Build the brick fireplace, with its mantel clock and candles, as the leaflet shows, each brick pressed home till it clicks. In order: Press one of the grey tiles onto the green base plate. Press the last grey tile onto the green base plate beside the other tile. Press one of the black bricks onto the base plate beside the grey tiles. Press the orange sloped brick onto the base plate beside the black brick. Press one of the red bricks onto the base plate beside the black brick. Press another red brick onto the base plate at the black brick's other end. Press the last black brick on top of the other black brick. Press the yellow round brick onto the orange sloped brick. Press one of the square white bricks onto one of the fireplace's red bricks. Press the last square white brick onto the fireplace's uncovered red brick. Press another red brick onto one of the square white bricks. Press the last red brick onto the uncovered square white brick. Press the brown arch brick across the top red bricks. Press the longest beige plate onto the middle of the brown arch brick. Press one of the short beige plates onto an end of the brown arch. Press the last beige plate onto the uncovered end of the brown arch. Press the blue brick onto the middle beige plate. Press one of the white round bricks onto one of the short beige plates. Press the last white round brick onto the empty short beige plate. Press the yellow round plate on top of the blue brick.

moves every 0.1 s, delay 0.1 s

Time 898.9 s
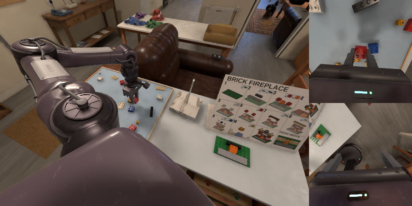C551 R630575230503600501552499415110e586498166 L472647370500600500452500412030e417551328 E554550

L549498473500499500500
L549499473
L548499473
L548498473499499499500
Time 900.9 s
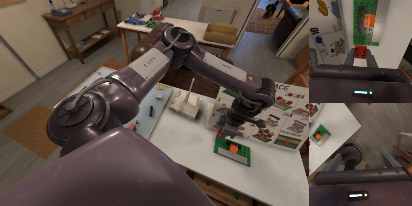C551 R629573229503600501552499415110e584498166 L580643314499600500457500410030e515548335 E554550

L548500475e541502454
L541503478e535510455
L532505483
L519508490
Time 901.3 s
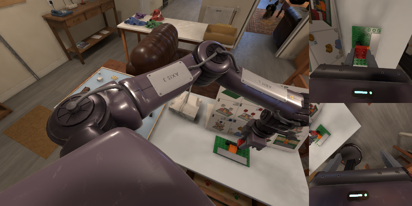C550 R629575229503600501552499415110e584498166 L601645304499600500458500409030e532550317 E554550

L508508496
L501505499500499499500
hold
hold
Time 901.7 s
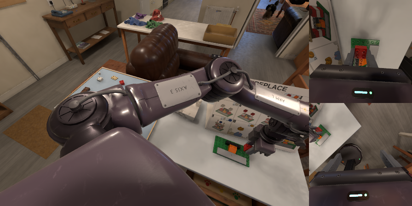C550 R629575230503600501552499415110e584498166 L607649301500600500458500409030e537554309 E554550

hold
hold
hold
hold
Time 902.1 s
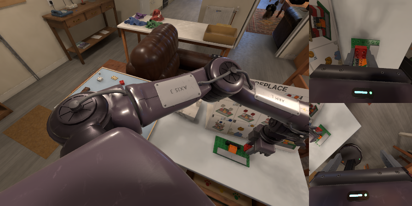C550 R629575230503600501552499415110e584498166 L607649301500600500458500409030e537554309 E554550

L496500502
L495500502
hold
hold
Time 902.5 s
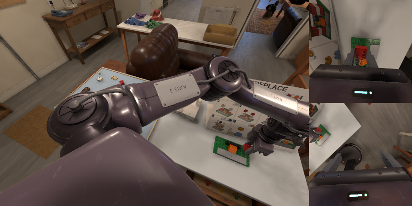C550 R629575230503600501552499415110e584498166 L606649301500600500458500409030e536554310 E554550

hold
L498506501
L497512502
L496512501
L497508501
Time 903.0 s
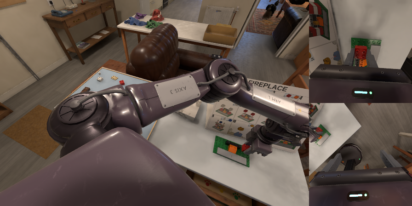C550 R629575230503600501552499415110e584498166 L606652302500600500458500409030e536555309 E554550

L497506501
L497504500
L498503499
L498504500
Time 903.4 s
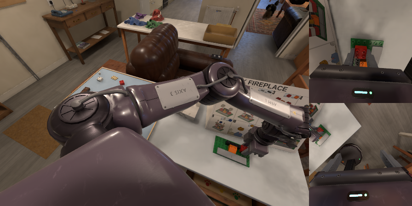C550 R629575230503600501552499415110e584498166 L606655302500600500458500409030e536557309 E554550

L498506500
L498510500
L498511500
hold
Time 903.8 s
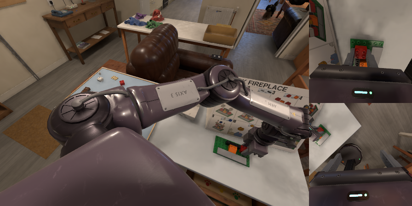C550 R629575230504600501552499415110e585498166 L607656302500600500458500409030e538559308 E554550

hold
L498506500
L498501500
L497500500
